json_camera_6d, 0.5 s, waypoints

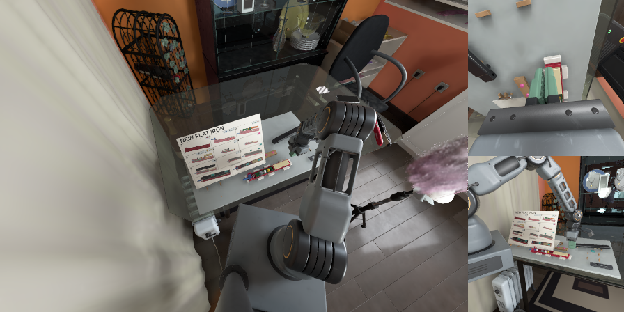R 329 -15 880, -1 54 84, 38 78 -50, 3. Base. Head 12 58. Camera 828, 0 -53 -85
{"arm": {"position": [0.329, -0.015, 0.880], "rotation": [0.923, -0.318, 0.215, 0.384, 0.779, -0.496], "gripper": 0.003}, "base": [0.000, 0.000, 0.000], "head": [0.208, 1.013]}

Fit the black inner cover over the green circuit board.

{"arm": {"position": [0.493, -0.025, 0.910], "rotation": [0.924, -0.324, 0.205, 0.383, 0.782, -0.492], "gripper": 0.060}, "base": [0.000, 0.000, 0.000], "head": [0.208, 1.013]}
